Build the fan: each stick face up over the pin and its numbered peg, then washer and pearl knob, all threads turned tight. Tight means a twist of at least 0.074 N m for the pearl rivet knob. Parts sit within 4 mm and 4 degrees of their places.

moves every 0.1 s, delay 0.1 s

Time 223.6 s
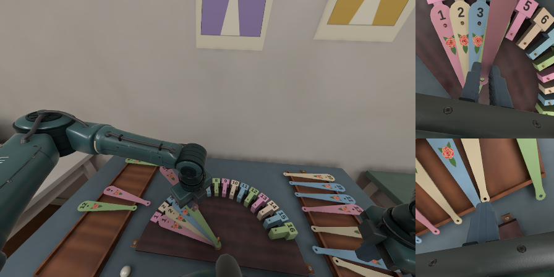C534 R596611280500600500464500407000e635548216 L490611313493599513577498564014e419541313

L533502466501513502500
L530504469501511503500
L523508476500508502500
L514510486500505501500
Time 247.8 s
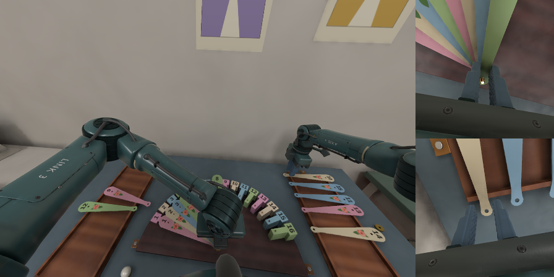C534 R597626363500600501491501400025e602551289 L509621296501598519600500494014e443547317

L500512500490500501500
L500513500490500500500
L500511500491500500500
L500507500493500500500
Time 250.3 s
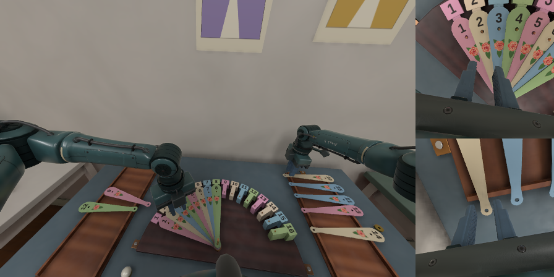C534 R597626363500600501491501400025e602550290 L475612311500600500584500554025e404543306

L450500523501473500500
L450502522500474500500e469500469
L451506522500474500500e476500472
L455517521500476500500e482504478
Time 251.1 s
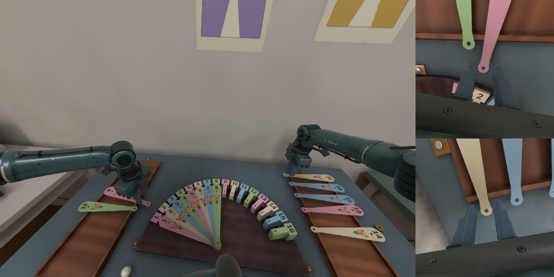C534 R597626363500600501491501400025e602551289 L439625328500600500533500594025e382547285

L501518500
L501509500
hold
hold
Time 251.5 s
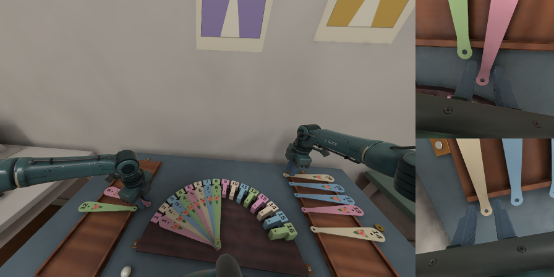C534 R597626363500600501491501400025e602551289 L439632328500600500533500595025e383550286

hold
hold
L500500500501500500475
hold
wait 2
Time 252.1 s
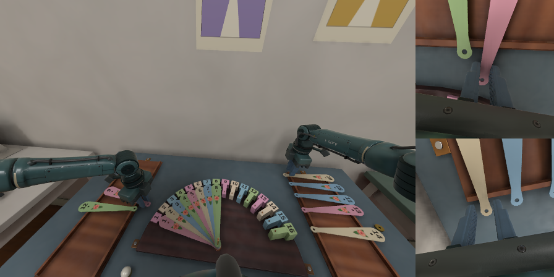C534 R597626363500600501491501400025e602551289 L439632328500600501533499595014e383550286

hold
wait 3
L500493500
L500482500
L507470497500504500500
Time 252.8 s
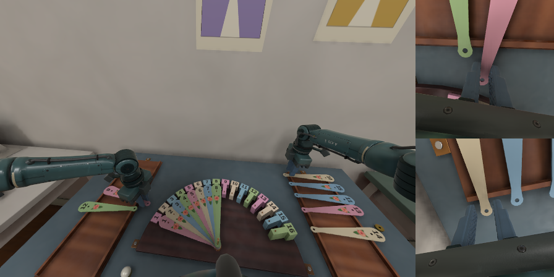C534 R597626363500600501491501400025e602551289 L439630328500600501533499594014e382550286

L518459491501511500500e500485502
L530461486502519500500e506485508
L541475482503525500500e513490517
L548489479503528501500
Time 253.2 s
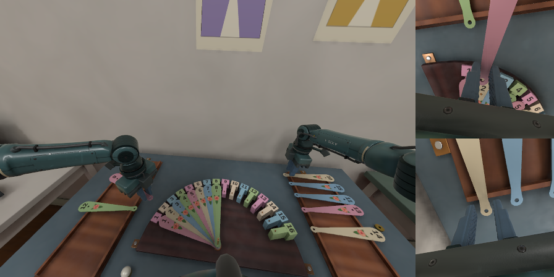C534 R597626363500600501491501400025e602551289 L449614323500600503552497585014e383544287

L550496478504529501500
L549500478504529501500
L549500478503529501500
L549500478503529502500e546497532
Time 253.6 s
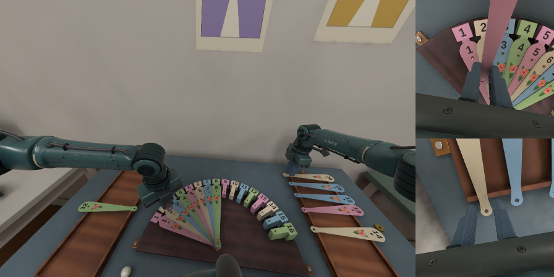C534 R597626363500600501491501400025e602551289 L471612313501600509584494554014e395543299

L549500479504529502500e550497529
L549501478504529502500e554498526
L549501478504529503500e556498522
L546501480504526502500e557499515
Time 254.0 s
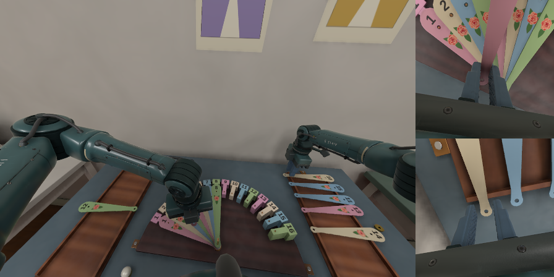C534 R597627363500600501490501400025e602552289 L493613304502599514599496511014e417544312

L539505483504522502500e547501510
L529506488503517502500e538501505
L517511492501511501500e523505502
L508510496500505500500e509508501
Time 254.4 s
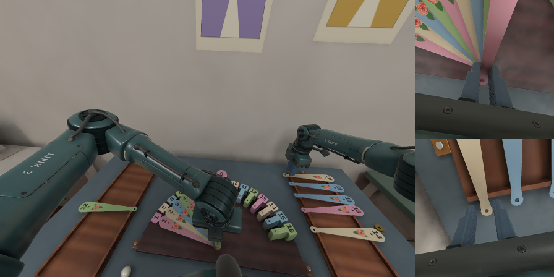C534 R597626363500600501491501400025e602551290 L508615297503598518598500480014e439542317

hold
R500500500 L500501500
hold
hold
R500504500 L500501500
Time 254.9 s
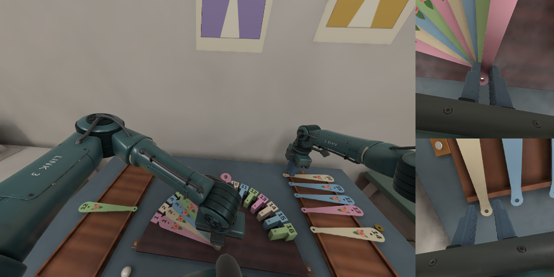C534 R597626363500600501491501400025e602551289 L509617296504598518597500478014e442545317

R500508501 L500502500
R500509501 L500505500
R499508500 L500508500
R500508500 L500509500
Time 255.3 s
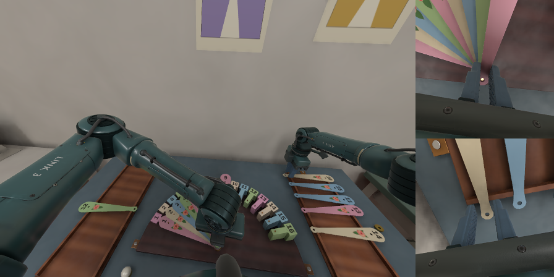C534 R597629363500600501491501400025e601553290 L509619296504598518597500478014e442545317

R501507500 L500508499
R500504500 L500505499
hold
R500501500500500501500 L499501499500500501500
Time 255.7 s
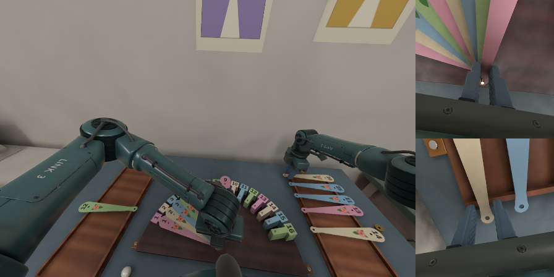C534 R597631363500600501491501400025e600554290 L509622296504598519598500478014e442548317

hold
hold
L500505500495500501500
L500510500490500502500
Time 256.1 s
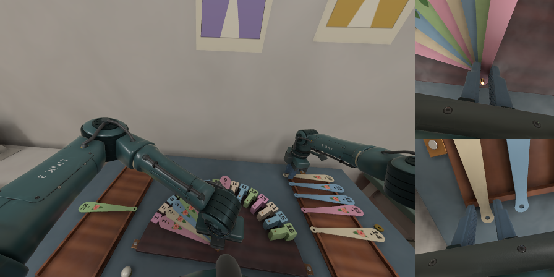C534 R597631363499600501490501400025e600554290 L509622296503598518597501478014e443548317

L500511500489500502500
L500510500491500502500
L500507500493500501500
L500504500496500501500
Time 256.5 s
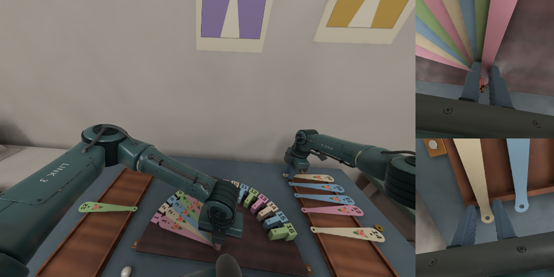C534 R597631363499600501491501400025e600554290 L509627296500600503598501478014e441551317

hold
hold
hold
R500501499500500500475 L500500500500500500511
hold
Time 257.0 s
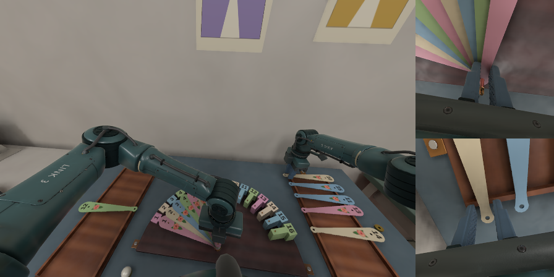C534 R597631363499600501491501400025e600554290 L509628296499600500598501478014e441552317

R500501500
L500500501
L500495501
L500486500
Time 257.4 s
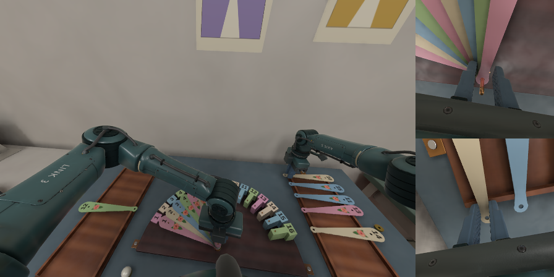C534 R597631363499600501490501400014e601554290 L509628296499600500597501478025e441552317

R500495500 L495477501500498500500e492483501
R500485500 L488468504500493500500
R495471497501498500500 L477470507500486500500
R487459491501495499500 L465482511500480500500
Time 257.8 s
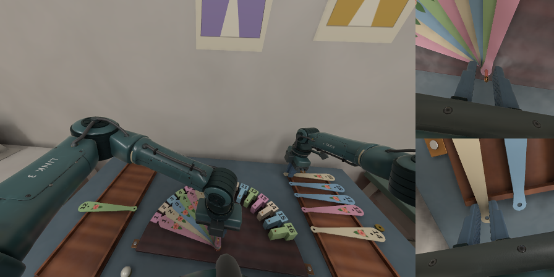C534 R597628363499600501491501400014e602552289 L507617297499600500598501483025e437545317

R476460481501490499500 L459493513500476500500
R463472472501484499500 L458498513500474500500
R456486466502481499500 L458500513500474501500e456497483
R453495464502480499500 L457500513500474501500e456497479
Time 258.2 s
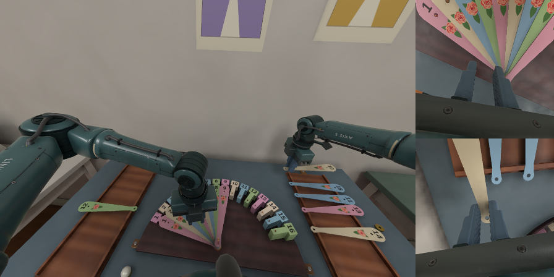C534 R586613355500600503506503400014e611542283 L490612302500600500598500518025e417543312

R451499463502479498500e504491495 L457500513500474500500e457498476
R451500463501479498500e499490500 L458500513500475500500
R451499463501479498500 L458500513500475500500
R452502462501480497500 L458501513500474501500
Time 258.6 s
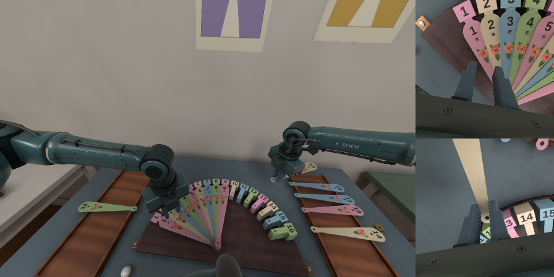C534 R565611338502600507537506407014e614537280 L471612308500600500584500555025e398542302

R451500463502480497500 L458500514500474501500
R451500463502480498500 L458500514500475500500
R451500463501480497500 L458501513500475500500
R452500463501480497500e467493522 L458502513500475500500
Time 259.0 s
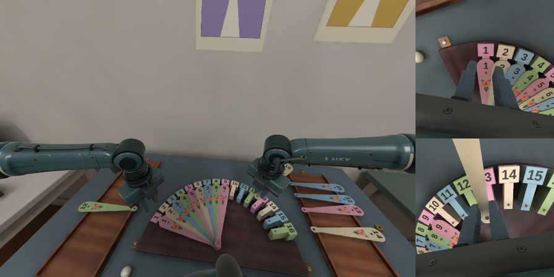C534 R544611321504599511564506423014e608536285 L452612314500600500556500583025e384543288

R452500464501480497500 L458506513501475500500
R452500464501480497500 L460511513501475500500
R456502466501481497500 L467519511500480500500
R463505472501484497500 L478526507500487501500e496502494
